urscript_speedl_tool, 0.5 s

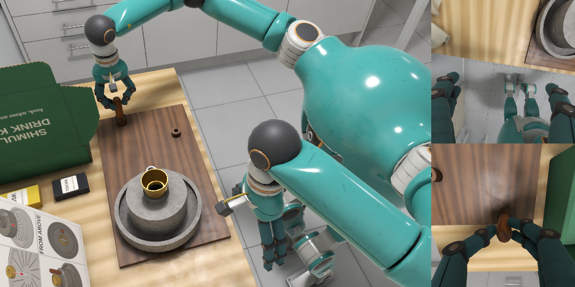R -248 776 777, 1 100 1, -94 1 -33, 17, tips 0 -18 146, 12 15 147, -12 18 147. L 94 641 331, 0 100 0, -40 0 91, 126, tips 0 75 145, 12 -74 147, -12 -74 147. Base. Camera 877, 3 77 63, 100 -4 0

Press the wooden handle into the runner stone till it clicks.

speedl(in_tool([-0.001, 0.000, -0.029, 0.00, 0.00, 0.00]), a=5) # right
rq_move(255) # right
set_thumb([0.000, 0.052, -0.025]) # right
set_index([0.000, -0.030, -0.018]) # right
set_middle([0.000, -0.042, -0.018]) # right
speedl(in_tool([0.000, 0.000, 0.000, 0.00, 0.00, 0.00]), a=5) # left
rq_move(0) # left
set_thumb([0.000, 0.000, 0.000]) # left
set_index([0.000, 0.000, 0.000]) # left
set_middle([0.000, 0.000, 0.000]) # left
set_base([0.000, 0.000, 0.000])
